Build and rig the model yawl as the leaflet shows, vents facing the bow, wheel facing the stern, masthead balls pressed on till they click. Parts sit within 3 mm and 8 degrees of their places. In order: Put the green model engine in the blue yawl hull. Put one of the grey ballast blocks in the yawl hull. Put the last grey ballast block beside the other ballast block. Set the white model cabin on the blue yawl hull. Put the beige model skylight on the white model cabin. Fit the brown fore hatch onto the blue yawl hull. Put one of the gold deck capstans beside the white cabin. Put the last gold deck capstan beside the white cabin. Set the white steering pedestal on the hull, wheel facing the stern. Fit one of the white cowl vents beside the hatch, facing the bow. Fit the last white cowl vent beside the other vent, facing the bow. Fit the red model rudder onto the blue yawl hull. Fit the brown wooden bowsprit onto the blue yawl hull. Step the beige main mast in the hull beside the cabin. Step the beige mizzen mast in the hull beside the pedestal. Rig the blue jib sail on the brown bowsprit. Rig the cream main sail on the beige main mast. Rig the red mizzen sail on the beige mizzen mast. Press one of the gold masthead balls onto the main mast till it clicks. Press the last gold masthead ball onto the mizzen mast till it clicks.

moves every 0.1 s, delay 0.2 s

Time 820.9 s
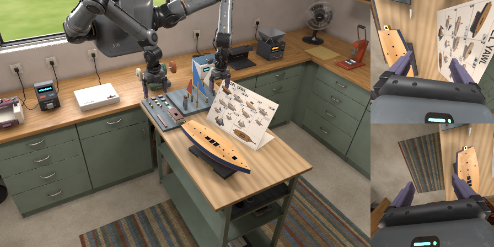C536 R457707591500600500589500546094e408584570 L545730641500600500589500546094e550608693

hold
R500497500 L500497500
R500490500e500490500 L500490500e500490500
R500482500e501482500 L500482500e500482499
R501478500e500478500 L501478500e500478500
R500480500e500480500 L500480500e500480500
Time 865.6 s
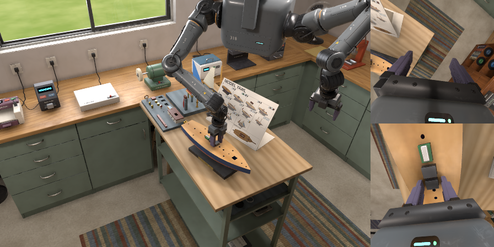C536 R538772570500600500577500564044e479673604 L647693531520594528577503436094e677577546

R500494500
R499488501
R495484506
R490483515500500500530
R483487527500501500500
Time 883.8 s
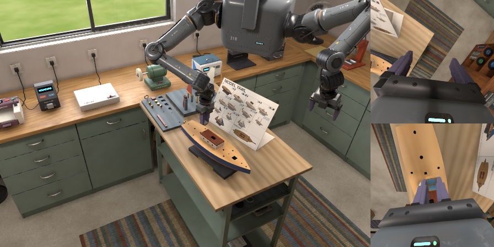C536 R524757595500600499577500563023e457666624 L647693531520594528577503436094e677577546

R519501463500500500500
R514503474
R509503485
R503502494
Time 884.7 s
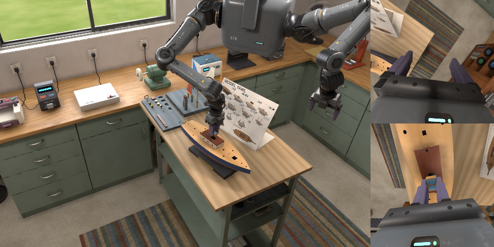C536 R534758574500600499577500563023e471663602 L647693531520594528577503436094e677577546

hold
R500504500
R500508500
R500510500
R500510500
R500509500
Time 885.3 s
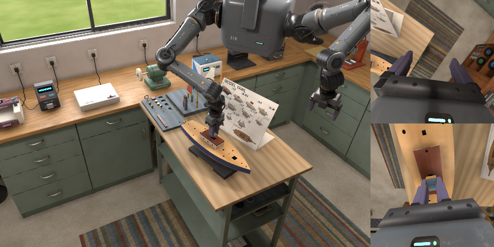C536 R534760575500600500577500564023e472664603 L647693531520594528577503436094e677577546

R500507500
hold
hold
hold
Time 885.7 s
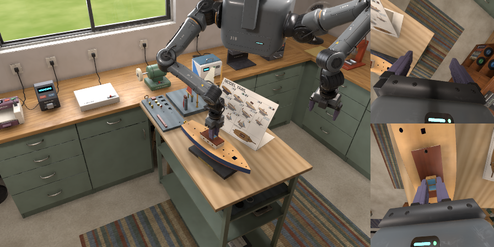C536 R534764574500600499577500563023e472665603 L647693531520594528577503436094e677577546

R499501500
R499502500500500500515
R500502501
hold
hold
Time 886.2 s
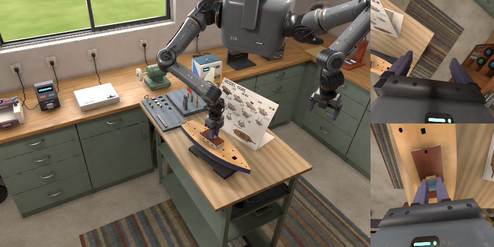C536 R534764574500600499577500563023e472666604 L647693531520594528577503436094e677577546

hold
hold
R500499499
R500494499
R499488501
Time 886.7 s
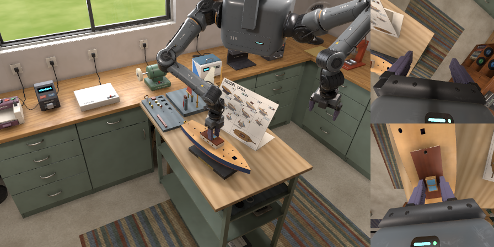C536 R534765575500600499577500563038e472666604 L647693531520594528577503436094e677577546

R495485507
R489486516500500500503
R480493528500501500500
R473501538e472494529
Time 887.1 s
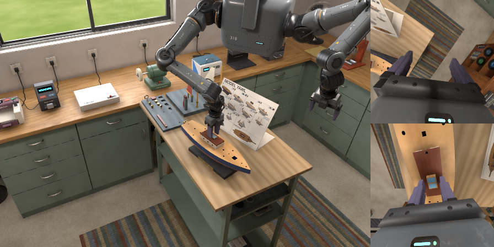C536 R533760576500600499577500563038e470664604 L647693531520594528577503436094e677577546

R470505543501502500500
R469506542
R470507543500502500500
R470507543500502500500
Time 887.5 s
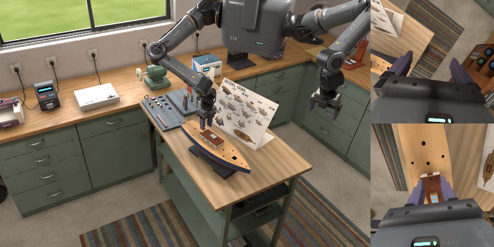C536 R524759589500600499578500563041e459661616 L647693531520594529577503436094e677577546

R470507543500502500500
R470508542500502500500e480486551
R470509543500502500500e484483551
R470509542500503500500
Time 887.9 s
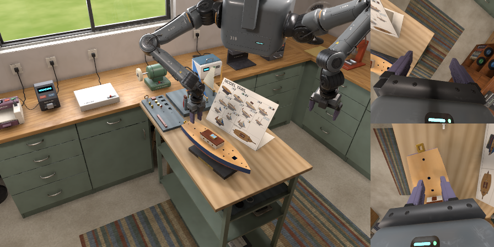C536 R509762610500600500580500560041e448659638 L647693531520594529577503436094e677577546

R471509543500503500500
R471510543500502500500
R471510543500502500500
R472511543500502500500
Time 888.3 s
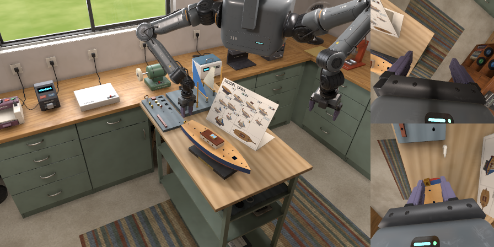C536 R496766629500600500583500556041e443651661 L647693531520594529577503436094e677577546

R472511543500503500500
R472511543499503500500
R472511544499502500500
R472511544500502500500
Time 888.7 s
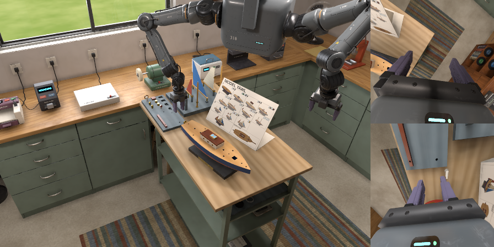C536 R484771648500600500585500553041e443643680 L647693531520594529577503436094e677577546

R473511544500502500500
R473510544500502500500
R473510544500502500500
R473510543500502500500
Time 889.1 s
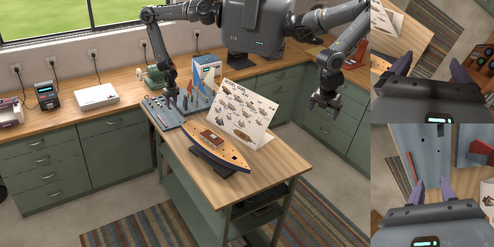C536 R472776668500600500586500550041e445637690 L647693531520594528577503436094e677577546

R473510544500503500500
R473509544500503500500
R473509544
R473509545e503510503
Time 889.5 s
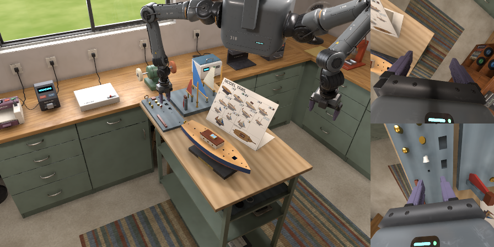C536 R461780685500600500588500548041e447636693 L647693531520594528577503436094e677577546

R473509544e504513503
R474509544
R474508539
R478508535
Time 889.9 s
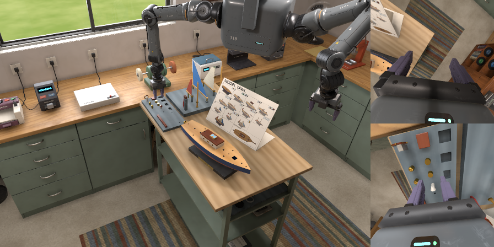C536 R448785708500600500589500546041e448640694 L647693531520594528577503436094e677577546

R485507526
R491505515
R495502506
R498500501
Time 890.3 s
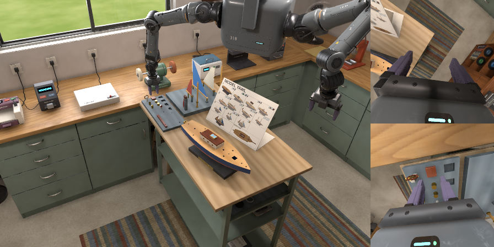C536 R439788722500600500589500546041e450649694 L647693531520594528577503436094e677577546

R500500500
hold
R500501500
R500506500
R500512500
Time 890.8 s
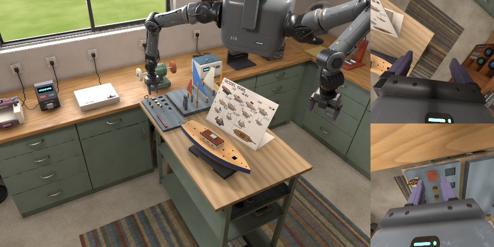C536 R438789725500600500589500546041e451651694 L647693531520594528577503436094e677577546

R501519500
R500523500
R501520500
R501513500
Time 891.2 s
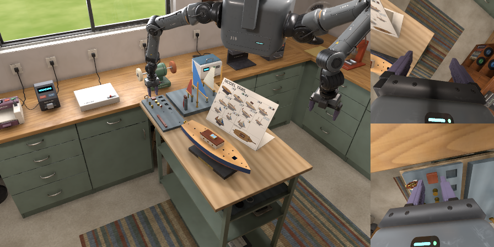C536 R438794725500600500589500546041e453657693 L647693531520594528577503436094e677577546

hold
hold
R500500500500500500460
hold
